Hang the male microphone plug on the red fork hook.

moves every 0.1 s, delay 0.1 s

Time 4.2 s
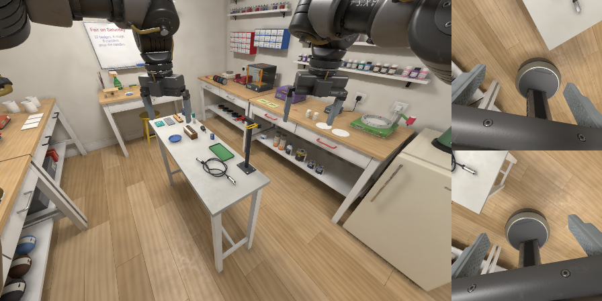C537 R559555360500600500599500483110e562498296 L457558368500600500599500483110e429490310

hold
R500502500 L500502500
R500507500e500507500 L500507500e500507500
R500514500e499515499 L500514500e501515499
R500521500e500521500 L500521500e500521500
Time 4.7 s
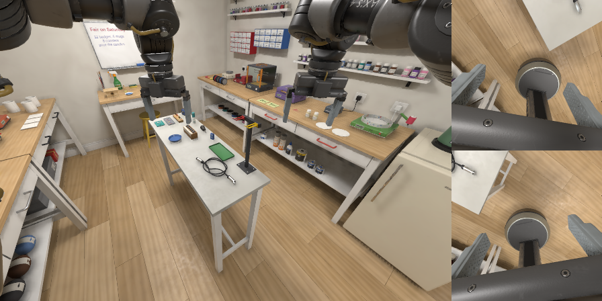C537 R559556360500600500598500483110e562499296 L457559368500600500599500483110e428490311

R501526500e505523501 L500526500e497523501
R501525500e506522501 L500525500e497523502
R500522499e502521500 L500521500e499521501
R499521499e501521500 L500521499e499521500
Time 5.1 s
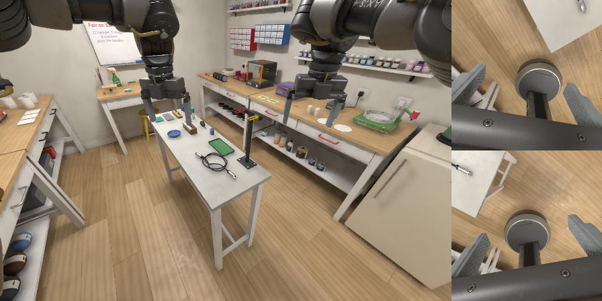C537 R559557360500600500598500483110e564499297 L457560368500600500599500483110e427490311

R499521499e501521500 L500521499e499521500
R500521500e500521500 L500521500e500521500
R501520500e499521500 L500519500e501520500
R501519500e499521500 L500519500e501520499
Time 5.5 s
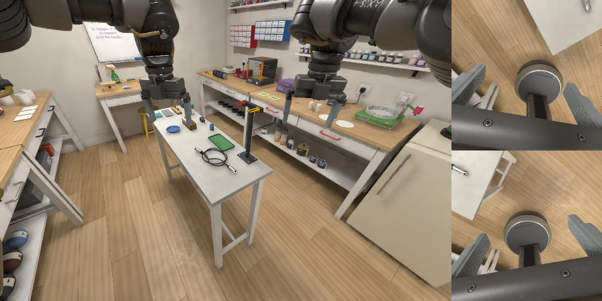C537 R559557360500600500598500483110e564499297 L457560368500600500599500483110e428490311

R500520499e499521500 L500520500e500521500
R499521499e499521500 L500521500e500521500
R499518500e497520499 L500518500e502519499
R500512500e493516498 L500512500e504515498
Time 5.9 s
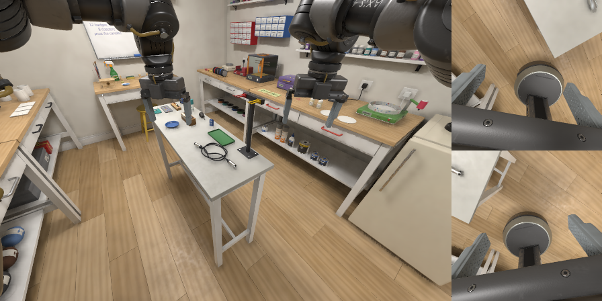C537 R559557360500600500598500483110e563499297 L457560368500600500599500483110e428490311

hold
hold
hold
hold
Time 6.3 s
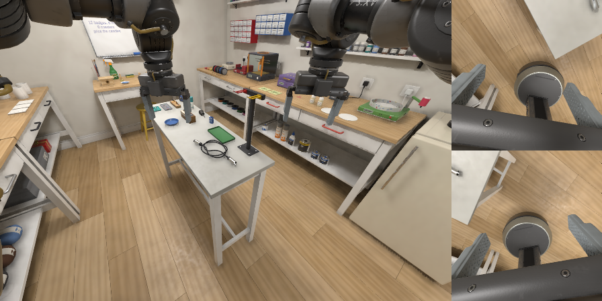C537 R559555360500600500599500483110e562498296 L457558368500600500599500483110e429490310

hold
L503504500501503498500
L507508500504507497491
L512514501507512495500
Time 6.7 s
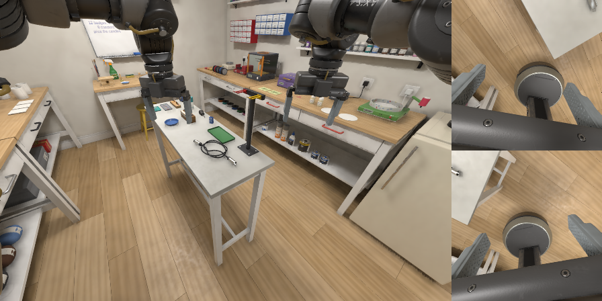C537 R559555360500600500599500483110e562498296 L459560368502600502598499478110e425490310

L517520503510517492481
L521524505511521492500
L523524506512522494488e475521510
L524524507513523496500
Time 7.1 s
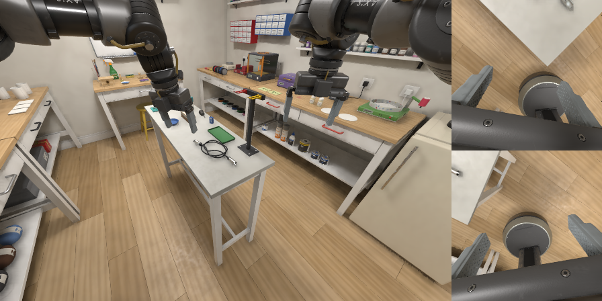C537 R559555360500600500599500483110e562498296 L467569370514598515587495451083e414497313

L524524508513524497490
L524523509512524499500
L523523510511524501491
L523523512511524503500
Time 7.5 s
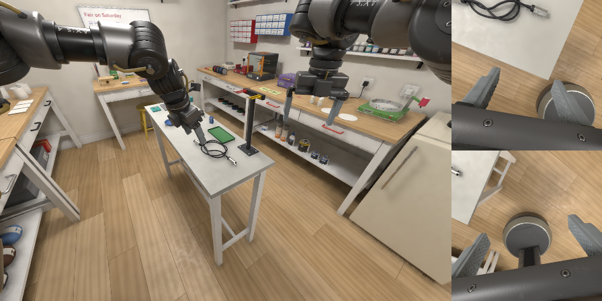C537 R559555360500600500599500483110e562498296 L477579374522594526564506424064e413503318

L523523512510524504491
L522523513509524505500e518509511
L521522513509524506491
L520522514508524507500e520515514
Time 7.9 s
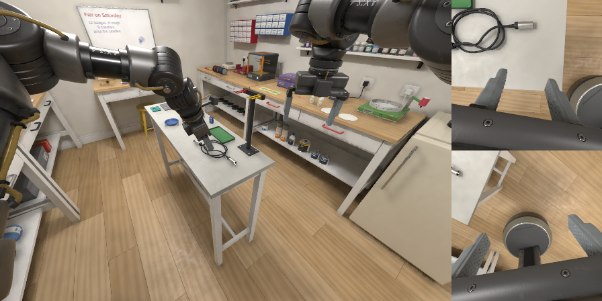C537 R559555360500600500599500483110e562498296 L487589380526592530532521408046e420508323

L520522514507524508490e521519515
L519522514506524508500e525515512
L519521514505524508497e527514510
L518520515504524509500e530517511
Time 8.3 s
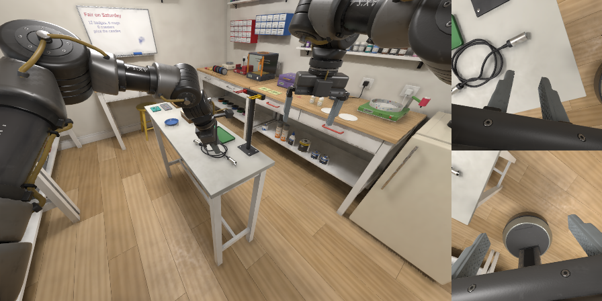C537 R559555360500600500599500483110e562498296 L495598386525593528495531405033e430515328

L517521514503524510500e531520511
L515521514502525510500e533521509
L514521515501525510500e536522507
L514520515499525510500e542527506
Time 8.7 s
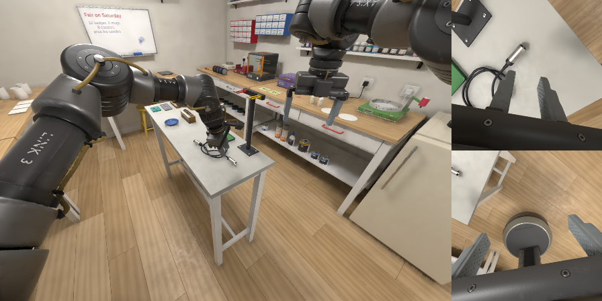C537 R559555360500600500599500483110e562498296 L501607392520595522456529415033e445524333

L513519514499523510500e545530504
L512519512498522509500e547532500
L509516511498519508500e547530496
L506510508499513506500e538523494
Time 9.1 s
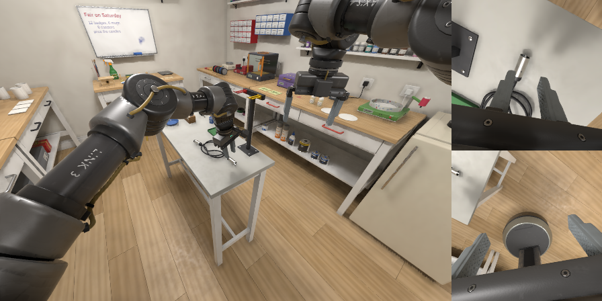C537 R559555360500600500599500483110e562499296 L506615398514598513429519433033e465537333

L504505505500508503500
L501502502500504501500
hold
hold
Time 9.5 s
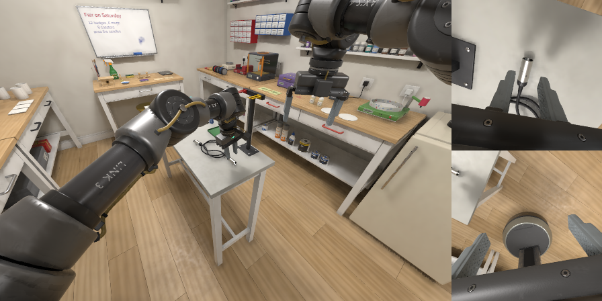C537 R559555360500600500599500483110e562498296 L507617399512599511423516438033e471540332

R500500500
hold
L500505501
L501511503
L501517503
